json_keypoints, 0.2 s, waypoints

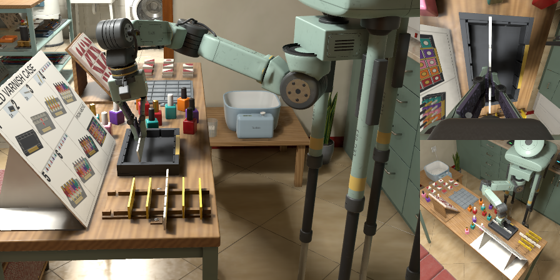R 694 90 71, -18 3 -98, -97 17 18, 3. Base. Camera 790 1277 562, -21 -89 -40, -97 22 1
{"arm": {"points": [715.4, 86.8, 189.5, 705.4, 88.4, 69.4, 683.2, 92.5, 73.5]}, "base": [0.0, 0.0, 0.000]}

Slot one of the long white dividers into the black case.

{"arm": {"points": [714.3, 84.9, 188.2, 703.3, 86.7, 68.3, 683.6, 90.2, 71.8]}, "base": [-0.2, -0.1, 0.000]}
